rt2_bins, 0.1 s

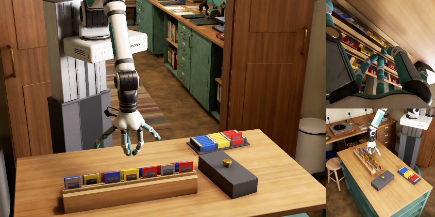R 576 -271 132, 3 -1 -100, 72 69 2, 152, tips 0 -119 127, 14 -4 146, 69 95 129, -10 13 147, -15 -5 147. Base. Camera 1633 -1193 858, -65 66 -38, 72 70 0

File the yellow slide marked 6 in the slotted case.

0 124 106 128 128 129 127 9 128 128 128 128 128 128 128 128 128 128 128 128 128 128 128 128 128 128
